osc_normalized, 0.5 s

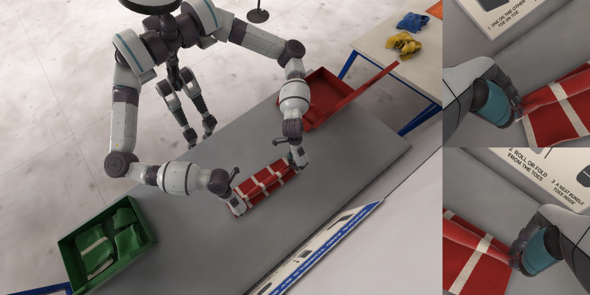R 808 -196 906, -11 1 -99, 99 -2 -11, 0, tips 20 44 154, 30 63 155, 5 63 154. L 816 177 909, -11 1 -99, -99 1 11, 0, tips 24 -51 151, 28 -74 154, 6 -69 153. Base. Camera 954 -305 1988, -38 20 -90, 60 80 -7

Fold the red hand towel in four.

[-0.015, -0.003, -0.043, -0.004, -0.161, 0.000, 1.00, 0.000, 0.000, 0.000, 0.000, 0.000, 0.000, 0.000, 0.000, 0.000, 0.036, -0.004, -0.039, -0.001, -0.158, 0.003, 1.00, 0.000, 0.000, 0.000, 0.000, 0.000, 0.000, 0.000, 0.000, 0.000, 0.000, 0.000, 0.000]
